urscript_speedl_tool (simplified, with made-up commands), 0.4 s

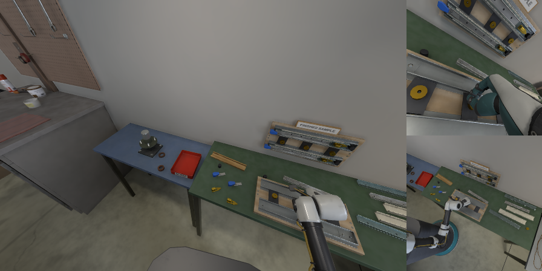R 461 655 282, 0 100 2, 64 -2 77, 0, tips 27 51 119, 24 55 126, 8 60 126, -10 42 56, -22 42 51. Base. Camera 698, 0 64 77, 100 0 0

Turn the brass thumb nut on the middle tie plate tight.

speedl(in_tool([-0.001, -0.003, -0.002, 0.00, 0.00, 0.00]), a=5)
rq_move(137)
set_thumb([-0.015, -0.094, 0.014])
set_index([0.006, 0.058, 0.008])
set_middle([0.002, 0.054, 0.009])
set_ring([0.000, -0.002, 0.015])
set_little([0.001, -0.005, 0.015])
set_base([-0.001, 0.000, -0.003])
